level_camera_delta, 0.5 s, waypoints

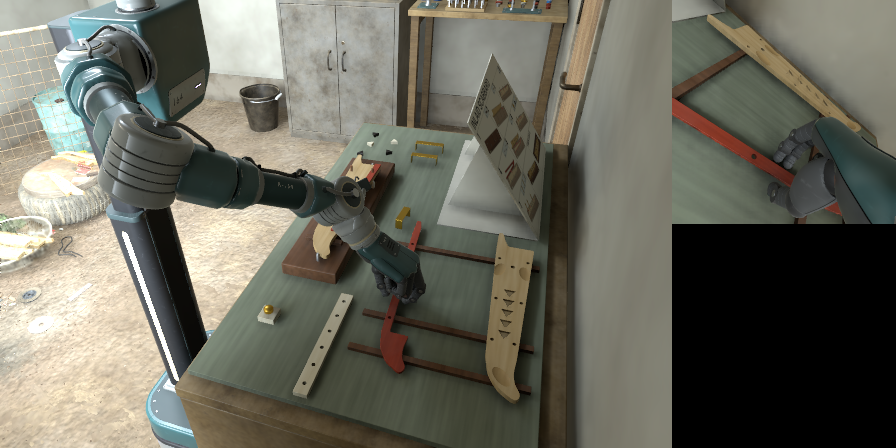R 82 670 698, 0 100 1, 95 1 -31, 24, tips 15 27 124, 24 66 126, 7 66 126, -10 40 66, -21 39 59. Base. Camera 700, -3 59 81, 100 4 0

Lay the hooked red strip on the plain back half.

R500500500500500500485t500506500i500489499m500490499r500500500l500500500
